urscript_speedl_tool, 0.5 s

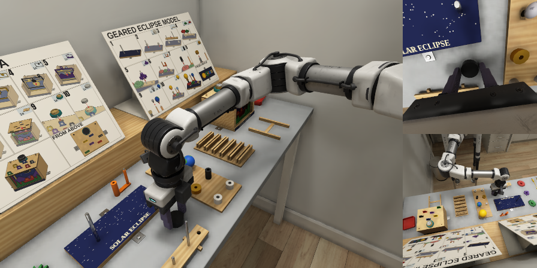R -84 489 392, 0 100 -1, 54 0 84, 44. Base. Camera 1260, -2 55 83, 100 4 0

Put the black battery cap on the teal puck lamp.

speedl(in_tool([0.006, 0.022, -0.042, 0.00, 0.00, -0.01]), a=5)
rq_move(255)
set_base([0.000, 0.000, 0.000])
